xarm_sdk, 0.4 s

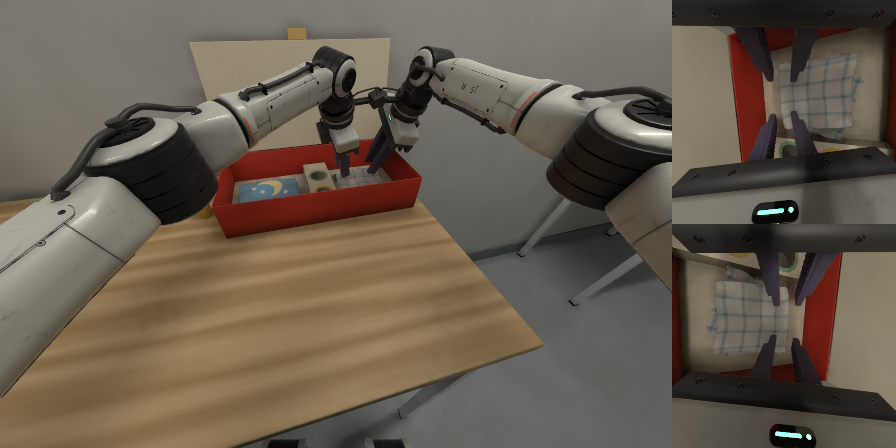R 724 -98 866, 34 28 -90, 91 14 39, 29. L 705 -19 866, 43 -9 -90, -87 -31 -38, 26. Base. Head 0 43. Camera 153 0 1168, 73 0 -68, 0 -100 0
right.set_servo_cartesian([723.6, -98.2, 865.8, 156.5, -11.9, 104.1])
right.set_gripper_position(191)
left.set_servo_cartesian([705.0, -18.9, 865.7, -156.9, -12.1, -75.7])
left.set_gripper_position(174)
base.move(0.0, 0.0, 0.0)
head.move(0.0, 42.9)

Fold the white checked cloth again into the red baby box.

right.set_servo_cartesian([709.1, -101.5, 897.8, 156.2, -12.0, 104.2])
right.set_gripper_position(190)
left.set_servo_cartesian([691.1, -23.3, 897.5, -155.9, -12.1, -75.7])
left.set_gripper_position(194)
base.move(-0.1, 0.0, 0.0)
